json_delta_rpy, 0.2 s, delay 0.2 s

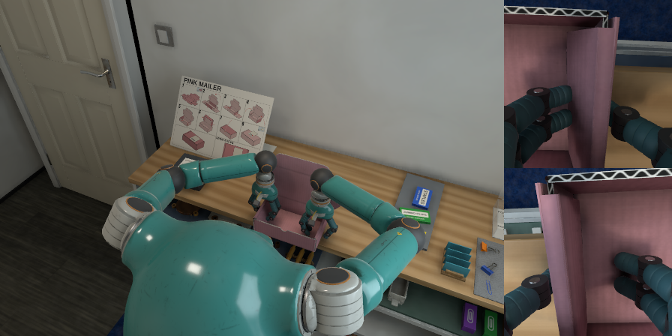R 468 -95 841, 0 -3 -100, 0 100 -3, 43, tips 0 -29 145, 12 30 147, -12 30 147. L 467 100 848, 0 1 -100, 2 100 1, 19, tips 0 16 143, 12 -20 146, -12 -20 146. Base. Camera -424 -283 1890, 68 33 -65, 42 -91 -1

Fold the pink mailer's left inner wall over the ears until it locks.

{"right": {"grip": 0.30, "index": {"index_x": 0.0, "index_y": -2.7, "index_z": -0.2}, "middle": {"middle_x": 0.0, "middle_y": -2.7, "middle_z": -0.4}}, "left": {"position": {"x": 0.4, "y": -0.1, "z": 0.3}, "grip": 0.03, "thumb": {"thumb_x": 0.0, "thumb_y": -0.4, "thumb_z": -0.1}}}
